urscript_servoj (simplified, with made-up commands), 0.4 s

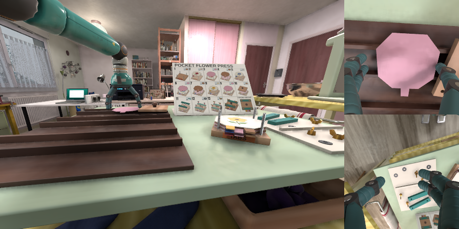R joints 133 112 -82 111 111 -104 -60, 404 -420 996, 0 0 -100, -1 100 0, 60, tips 0 -39 145, 12 38 146, -12 38 146. L joints 122 50 -99 41 -69 81 -62, 704 286 842, 5 1 -100, 22 -98 0, 124, tips 0 71 145, 12 -70 146, -12 -70 147. Torso joints 352. Base. Camera 184 9 925, 97 9 -23, 9 -100 0
right: servoj([2.3280, 1.9492, -1.4396, 1.9355, 1.9404, -1.8223, -1.0557])
right: rq_move(134)
right: set_thumb([0.000, -0.039, 0.145])
right: set_index([0.012, 0.038, 0.146])
right: set_middle([-0.012, 0.038, 0.146])
left: servoj([2.1334, 0.8767, -1.7337, 0.7200, -1.2071, 1.4184, -1.0814])
left: rq_move(4)
left: set_thumb([0.000, 0.071, 0.145])
left: set_index([0.012, -0.070, 0.146])
left: set_middle([-0.012, -0.070, 0.147])
set_torso([0.352])
set_base([0.000, 0.000, 0.0000])

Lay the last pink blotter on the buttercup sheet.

right: rq_move(133)
left: servoj([2.1362, 0.8442, -1.7301, 0.6956, -1.2078, 1.4238, -1.0711])
left: rq_move(5)
left: set_middle([-0.012, -0.070, 0.146])
